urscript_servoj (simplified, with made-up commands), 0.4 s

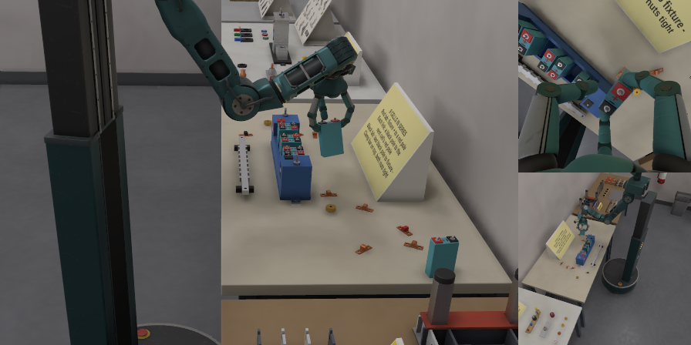R joints -20 25 96 53 -108 107, 451 253 203, 3 19 -98, 41 -90 -16, 49, tips 0 -20 147, 33 19 152, -35 20 152. Torso joints 777. Base. Camera 495 -1419 856, -12 89 -44, 99 15 3
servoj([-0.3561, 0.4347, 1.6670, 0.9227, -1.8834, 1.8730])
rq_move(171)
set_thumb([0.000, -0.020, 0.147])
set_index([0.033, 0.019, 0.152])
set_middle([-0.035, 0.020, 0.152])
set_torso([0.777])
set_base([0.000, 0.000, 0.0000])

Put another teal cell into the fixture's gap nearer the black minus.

servoj([-0.4886, 0.2512, 1.9325, 1.0126, -1.6386, 2.2187])
rq_move(197)
set_index([0.009, 0.005, 0.142])
set_middle([-0.010, 0.006, 0.143])
